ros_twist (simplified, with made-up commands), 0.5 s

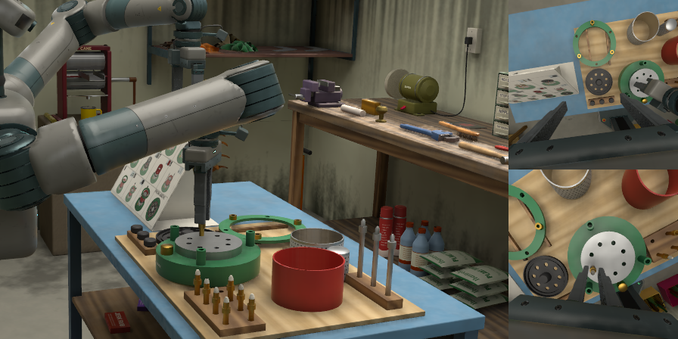R 515 49 126, 0 0 -100, -60 -80 0, 24. L 546 261 325, 0 0 -100, 0 -100 0, 128. Base. Camera -115 -1632 646, 40 89 -22, 92 -40 4

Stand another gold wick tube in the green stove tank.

right_twist: {linear: {x: -0.046, y: -0.111, z: 0.086}, angular: {x: 0.00, y: 0.00, z: 0.14}}
right_gripper: {position: 0.024}
left_twist: {linear: {x: 0.000, y: 0.000, z: 0.000}, angular: {x: 0.00, y: 0.00, z: 0.00}}
left_gripper: {position: 0.128}
cmd_vel: {linear: {x: 0.000, y: 0.000}, angular: {z: 0.000}}
